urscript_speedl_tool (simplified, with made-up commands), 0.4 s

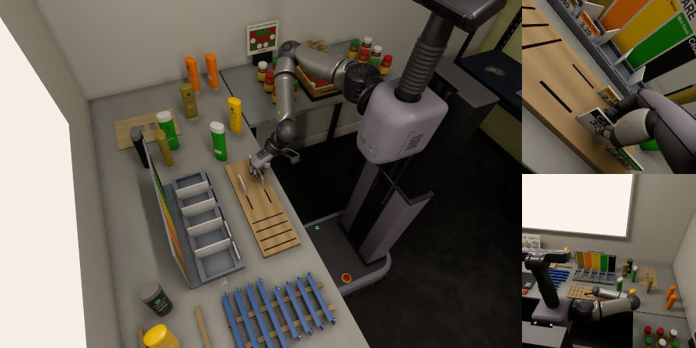R 8 920 687, 0 100 0, -93 0 -37, 0, tips 12 34 103, 19 44 105, 6 44 104, -8 34 52. Base. Camera 955, 1 80 60, 100 -1 0

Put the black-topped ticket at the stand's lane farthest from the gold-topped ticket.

speedl(in_tool([-0.049, 0.116, -0.110, -0.03, -0.07, 0.00]), a=5)
rq_move(255)
set_thumb([0.000, 0.000, 0.000])
set_index([0.000, 0.000, 0.000])
set_middle([0.000, 0.000, 0.000])
set_ring([0.000, 0.000, -0.004])
set_base([0.000, 0.000, 0.000])
